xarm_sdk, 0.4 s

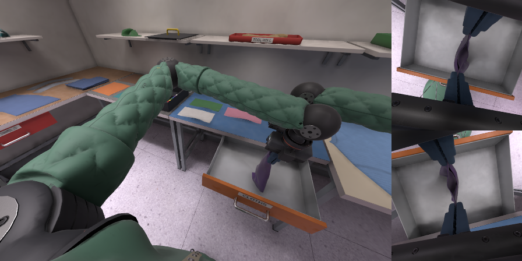R 609 -108 874, -15 12 -98, 2 99 12, 2. L 519 -103 874, 16 11 -98, -2 -99 -12, 2. Base. Camera 140 32 1272, 69 31 -65, 41 -91 -1
right.set_servo_cartesian([609.2, -107.7, 873.8, 173.1, -8.7, -179.9])
right.set_gripper_position(16)
left.set_servo_cartesian([518.6, -102.6, 874.3, -173.1, -8.9, -2.1])
left.set_gripper_position(13)
base.move(0.0, 0.0, 0.0)

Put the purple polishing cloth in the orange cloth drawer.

right.set_servo_cartesian([609.4, -151.1, 854.2, 171.4, -8.7, -179.6])
right.set_gripper_position(28)
left.set_servo_cartesian([518.7, -146.3, 854.7, -171.3, -9.0, -2.3])
left.set_gripper_position(0)
base.move(0.1, 0.0, 0.0)
